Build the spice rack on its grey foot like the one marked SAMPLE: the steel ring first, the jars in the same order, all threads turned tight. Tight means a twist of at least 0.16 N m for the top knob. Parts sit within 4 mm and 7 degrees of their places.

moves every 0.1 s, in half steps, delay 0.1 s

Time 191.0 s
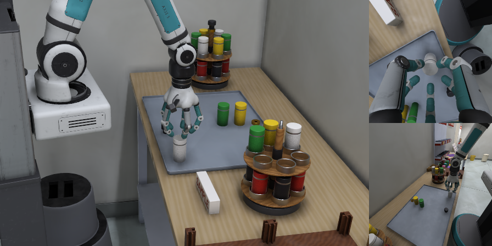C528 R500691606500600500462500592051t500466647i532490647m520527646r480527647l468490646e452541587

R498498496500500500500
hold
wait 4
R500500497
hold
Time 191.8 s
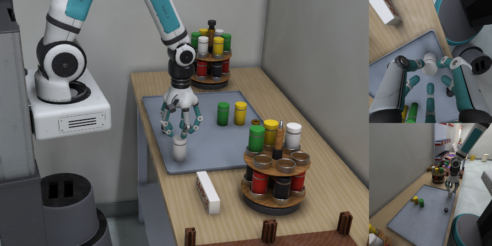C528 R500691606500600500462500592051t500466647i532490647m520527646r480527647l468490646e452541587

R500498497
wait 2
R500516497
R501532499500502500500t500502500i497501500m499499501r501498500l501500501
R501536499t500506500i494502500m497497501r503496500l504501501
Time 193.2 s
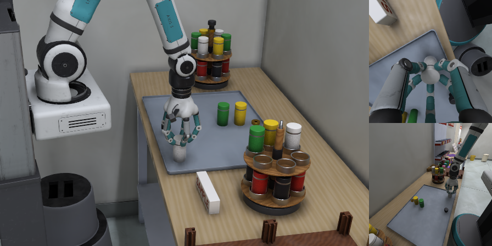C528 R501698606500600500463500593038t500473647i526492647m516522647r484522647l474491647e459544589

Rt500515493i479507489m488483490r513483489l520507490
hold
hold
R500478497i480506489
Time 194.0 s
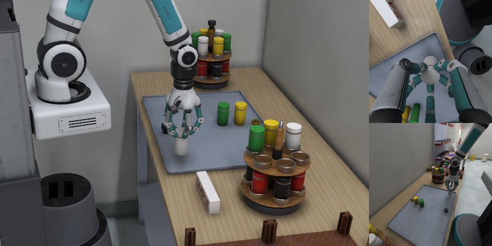C528 R503689603500600500463500593035t500475646i524493646m515521646r485521646l475492646e453541586

R552446428
R554456419
R555458418499502499500
R555458421
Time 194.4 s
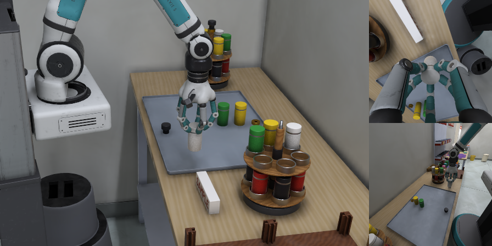C528 R514678588500600501464499593035t500475646i524493646m515521646r485521646l475492646e447538579

R555458421
R555458421500502500500
R555458421
R555458421497502500500
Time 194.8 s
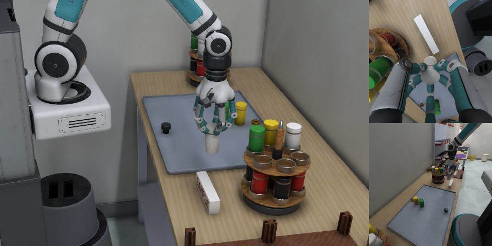C528 R525669571500600501465499594035t500475646i524493646m515521646r485521646l475492646e449539574

R557458422497502500500
R560456425
R564456432500502500500
R571456445
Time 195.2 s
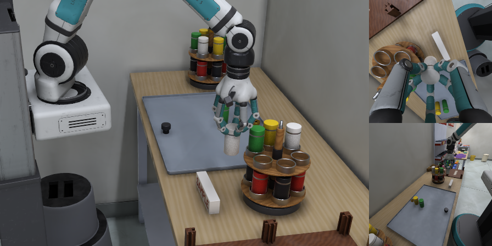C528 R538660555500600500466500594035t500475646i524493646m515521646r485521646l475492646e454541569

R576460461499502499500
R571472481
R558490496
R536510502
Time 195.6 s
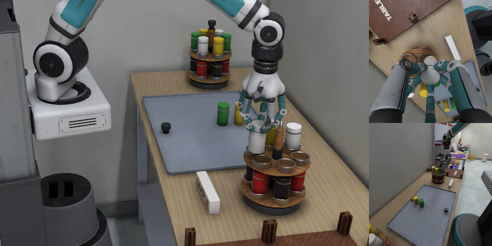C528 R554654547500600500467500594035t500475646i524493646m515521646r485521646l475492646e463545566

R514520502
R500514500501502499500
R497504500
hold
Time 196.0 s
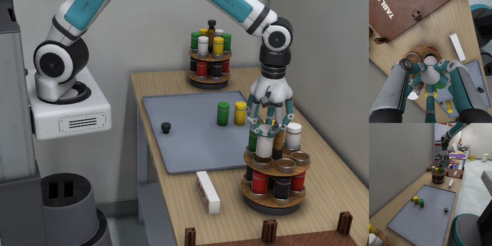C528 R557657548500600500468500595035t500475646i524493646m515521646r485521646l475492646e468548565

hold
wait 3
R496498502
hold
hold
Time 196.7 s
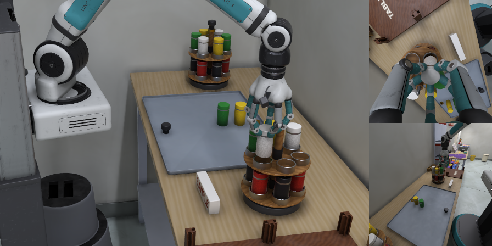C528 R557657548500600500468500595035t500475646i524493646m515521646r485521646l475492646e468548565

hold
R500512497
R498526496
R498532496
R499528499
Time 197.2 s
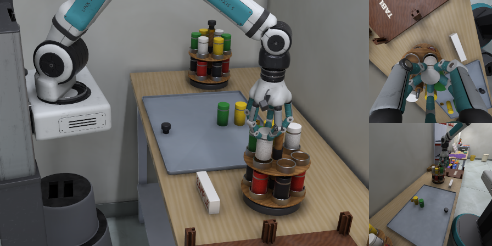C528 R557660548500600500468500595035t500475646i524493646m515521646r485521646l475492646e469549565

R497522500
R497514500t500510495i485505493m492487493r510487492l514505493
R499506499t500503499i495502498m497496498r504495498l505502498
Rt500499500i501500500m500501500r500501500l499500500
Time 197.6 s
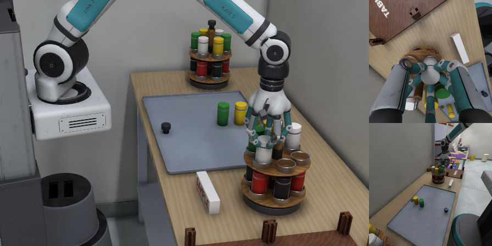C528 R557665547500600500468500595035t500475646i524493646m515521646r485521646l475492646e471550564

hold
Rt500499500m500501500r499500500
Ri500500499r499500500l499500500
Rt500497500i502499500m501502500r498502500l497499500
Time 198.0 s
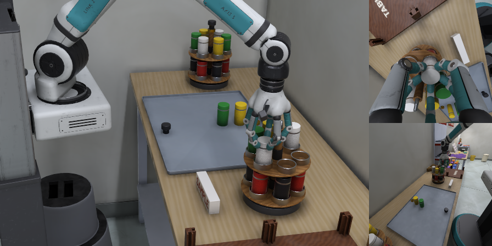C528 R557666547500600500468500595039t500473646i526492647m516523647r484523647l474492646e471551564

Rt500494500i506498500m503504500r496504500l494498500
Rm504505499r497505499
R497498500i504498500m503503500r498503500l497498500
hold
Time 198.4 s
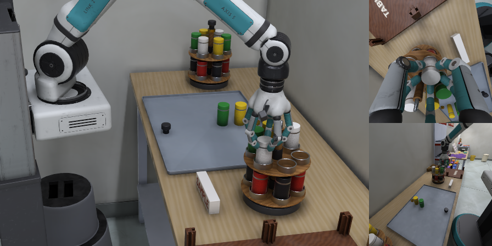C528 R557666547500600500468500595048t500468646i530491646m518526646r481526646l469491646e471551564

hold
R499476501t500499500i501500500
R496454504i501500500
R490430518
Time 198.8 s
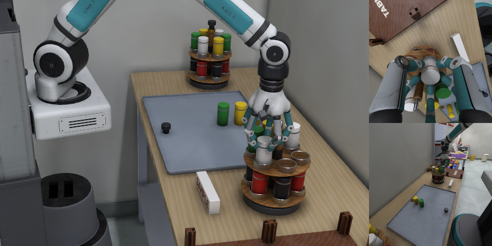C528 R557664547500600500468500595051t500467646i532490646m520527646r480528647l468489646e470550564

R482424538500502500500
R472448567500508500500
R463488588500512500500
R461518597500512500500
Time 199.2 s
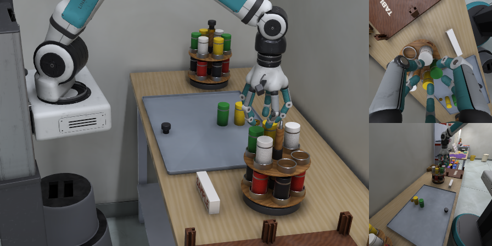C528 R554651555500600500470500596052t500466646i532490647m520527646r480528647l468489646e462545568

R465530598500510500500
R471534598500510500500
R475536599501510501500
R480536600503512500500
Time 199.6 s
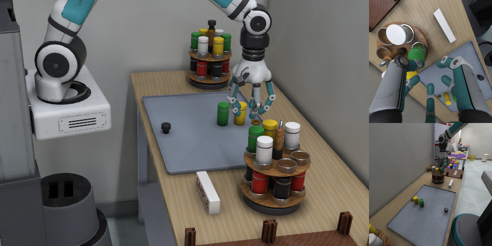C528 R547657576501600499478501598052t500466646i532490647m520527646r480528647l468489646e459543575

R482536600501512499500
R485534600500510500500
R490536601501510501500
R491536600503512500500
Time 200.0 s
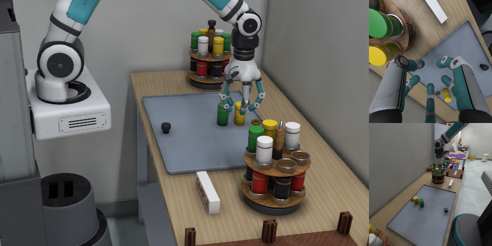C528 R544665598500600499486501599052t500466646i532490647m520527646r480528647l468489646e461544582

R491536600501512499500
R490534601501510499500
R490534601501510501500
R490534601501510501500
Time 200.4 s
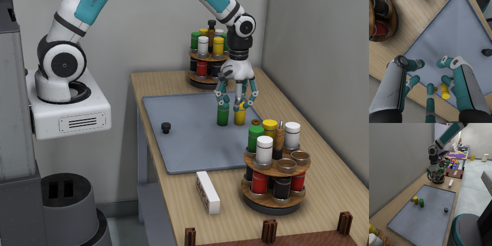C528 R542673620500600499495501600052t500466646i532490647m520527646r480528647l468489646e466548592

R491536600501510499500
R489536598501510499500
R489534598503512500500
R489534598503512500500
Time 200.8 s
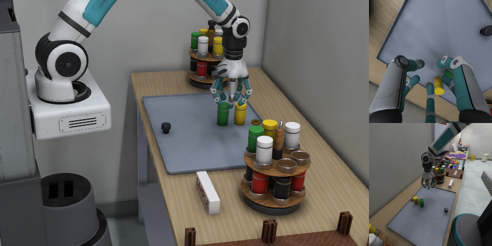C528 R541681642500600499502501600052t500466646i532490647m520527646r480528647l468489646e471555603

R489534595500510500500
R492530584500508500500
R494524570501508499500
R495516550
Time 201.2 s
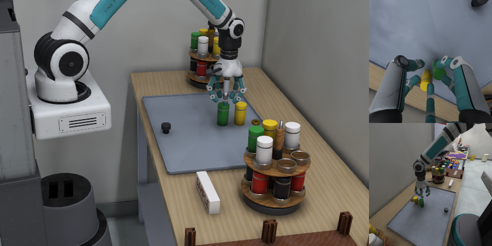C528 R539688663500600499510501599052t500466646i532490647m520527646r480528647l468489646e474564614

R496510534503504500500
R497504516
hold
hold
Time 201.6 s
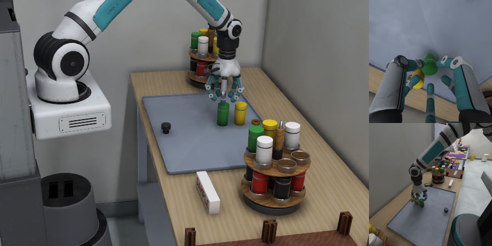C528 R539691671500600500514500599052t500466646i532490647m520527646r480528647l468489646e475568619

R500496497
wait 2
R500498497
R501498496
hold
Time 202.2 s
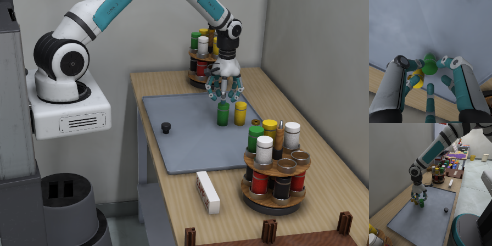C528 R539691671500600500513500599052t500466646i532490647m520527646r480528647l468489646e475568619

hold
hold
R498514496
R498530496t500501500i498500500m499499500r501499500
R498536496t500504500i495501500m497496500r503496500l503501500
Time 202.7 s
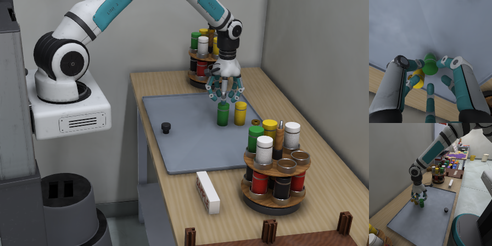C528 R539692671500600500513500599052t500466646i532490647m520527646r480528647l468489646e475569619

R498526496
R498514496t500504500i495502500m497496500r503496500l503501500
Rt500504500m498497500r502497500l504501500
R500498497t500501500i499501500m499499500r501499500l500501500
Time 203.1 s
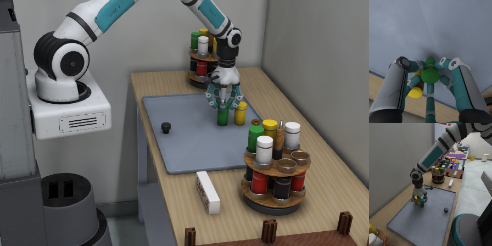C528 R539698670500600500513500599043t500470646i528491647m517524647r483524647l471490646e477572620

Rt500504498i494502497m496495497r504495497l505502498
Rt500508496i487504494m492489494r508489494l511504495
Rt500513494i481506490m488483490r512483490l519506491
Rt500513494i481506490r512484490
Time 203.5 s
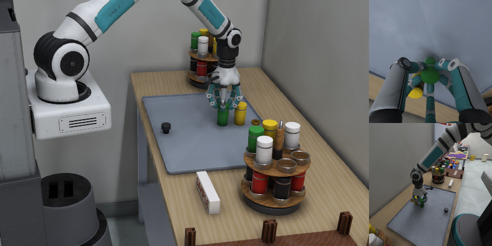C528 R539698670500600500513500599037t500473645i525492646m515521645r484521646l474492645e477572620

hold
Ri482507491r511485491
hold
hold
R504478493
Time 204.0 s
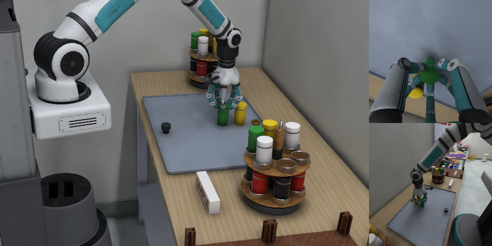C528 R539698670500600500513500599035t500474645i524492645m515520645r485521645l475492645e477572620

R512460481
R530454455500498500500
R547460430500496500500
R559464416499494499500
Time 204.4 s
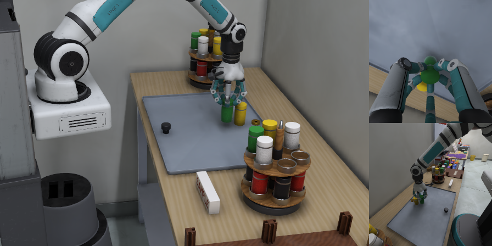C528 R543691664500600500512500599035t500474645i524492645m515520645r485521645l475492645e477568617

R561466412499494499500
R561466412500494497500
R561468412500494497500
R561468412
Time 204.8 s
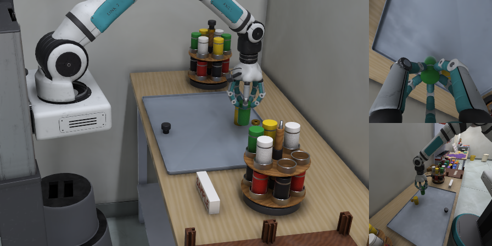C528 R556685646502600500508500600035t500474645i524492645m515520645r485521645l475492645e480565607

R562466413499496499500
R562466413499494499500
R561468412500494497500
R561468412500494497500
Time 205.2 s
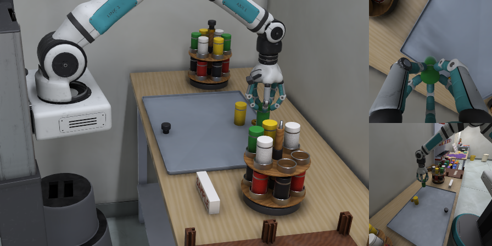C528 R570678628502600499504500600035t500474645i524492645m515520645r485521645l475492645e484565598

R561468412
R561468415499496499500
R561468415499494499500
R562468413500494497500
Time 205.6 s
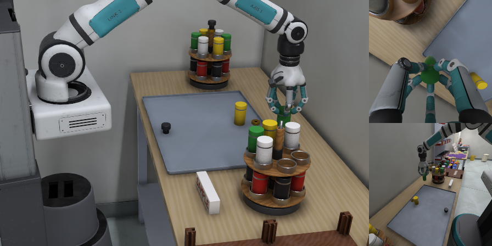C528 R583672609503600499501501600035t500474645i524492645m515520645r485521645l475492645e488568590

R561468412500494497500
R558468412
R555466412499496499500
R546466407500494497500i482508490m489486491l517504491
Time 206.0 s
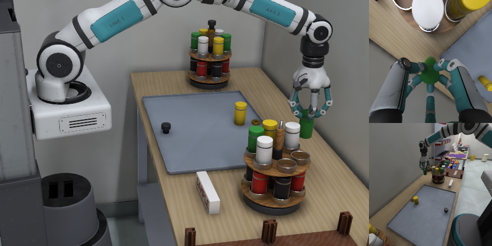C528 R595666591504600500497501600035t500474645i524492645m515520645r485521645l475492645e494574582

R531462404500492497500
R502460402500494500500
R473460405500494503500
R446462416499494504500
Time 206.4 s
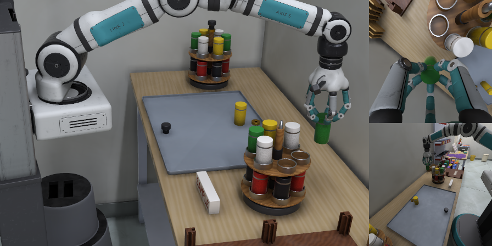C528 R600658570504600500492500600035t500474645i524492645m515520645r485520645l475492645e497578574

R430466429499494504500
R431480443499496504500
R444496455499496504500
R466514472
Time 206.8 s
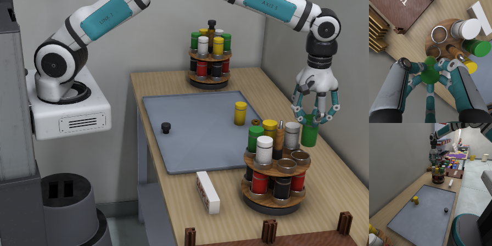C528 R586653556501600500488500599035t500474645i524492645m515520645r485520645l475492645e488566567

R485524489
R494518497
hold
hold
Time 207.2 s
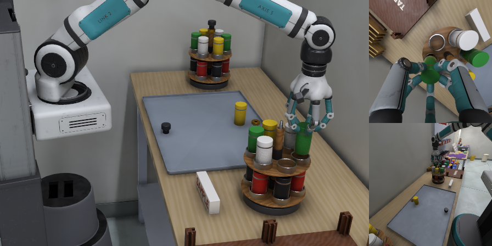C528 R583657553500600500487501599035t500474645i524492645m515520645r485520645l475492645e486564566

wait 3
R496498502
R494498503
hold
hold
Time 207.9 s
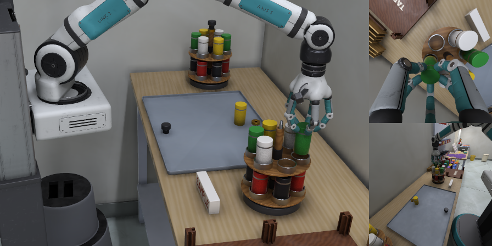C528 R583657554500600499487501599035t500474645i524492645m515520645r485520645l475492645e486563566

hold
R500510503i482507490m490486492l517506492
R502524504
R500528503
R499522499501500499500
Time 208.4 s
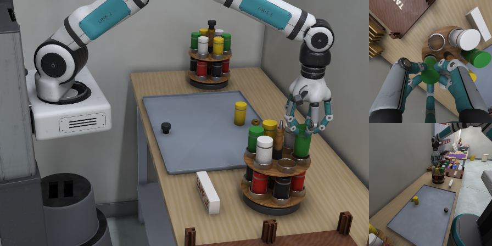C528 R583660554500600499487501599035t500474645i524492645m515520645r485521645l475492645e487565566

R497516494
R494512492
R495508493
R497508494t500509496i486505493m492489494r508488494l513504494
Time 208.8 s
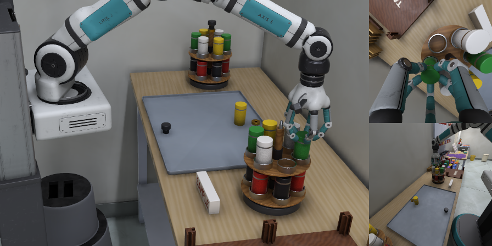C528 R583664553501600500487500599035t500474645i524492645m515520645r485521645l475492645e488566566

Rt500503499i495502498m497496498r503496498l505501498
Rt500499500i501500500m500501500r500501500l499500500
R496498499
Rt500499500m501500500r500500499
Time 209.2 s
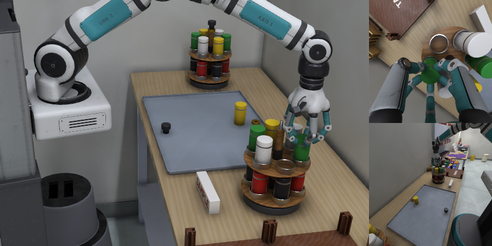C528 R583665553501600500487500599037t500473646i525492646m515521646r484522646l474492645e488566565

Rt500499500i501500500m501500500r500500499l499500500
Rt500497500i503499500m502502500r498502500l498499500
Rr498502500l497499500
hold
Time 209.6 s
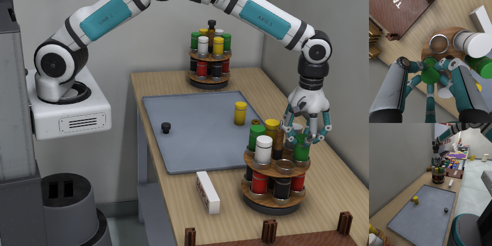C528 R583665553501600500487500599042t500470646i527491646m517523646r483523646l472491645e488566565

Rt500499500i503499500m502503500r498502500
Ri502499500m501502500r499502500
Rt500499501r499502501l499499501
Rt500498501i502499501m501502501l498499501
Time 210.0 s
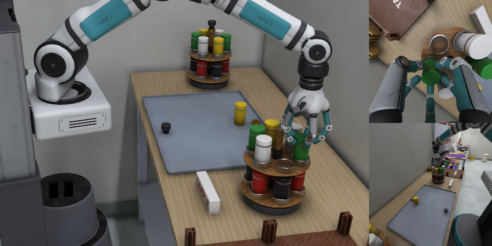C528 R583666552501600500487500599047t500469646i530490646m519525646r481526646l470490646e488566565

Rr499501501
hold
R499494501t500498500i501500500m501501500r499501500l499500500
R497476500
R497452500t500499500
R496424504
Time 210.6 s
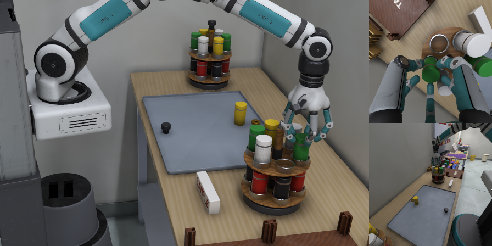C528 R583663553501600500487500599052t500466646i532490646m520527647r480527647l468490646e488565565

R494412516
R485442549
R479488583
R474520603
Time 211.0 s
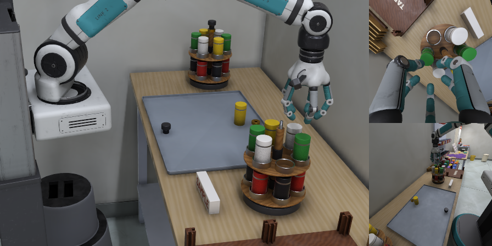C528 R581649559501600500487500599052t500466646i532490646m520527646r480528647l468490646e483560568

R473532605501498501500
R471536601501498501500
R472538599
R473536602500498500500
